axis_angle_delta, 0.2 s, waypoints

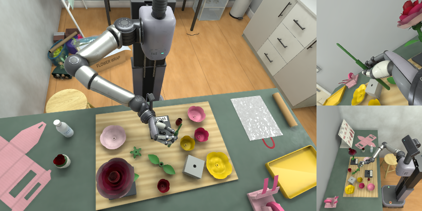R 590 -27 1147, 42 91 0, 91 -42 0, 3, tips 12 31 105, 20 46 106, 6 48 105, -9 36 47. Base. Camera 761 -179 1713, -47 18 -86, 18 98 10

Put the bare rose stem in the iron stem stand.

position: -6.6 -0.9 -0.4; rotation: 0.04 -0.40 0.92 0.4; gripper: 0.0; thumb: 0.2 1.5 -0.5; index: -0.2 -0.9 -0.4; middle: -0.1 -0.4 -0.2; ring: 0.0 0.0 0.0
base: 0.0 0.0 0.0
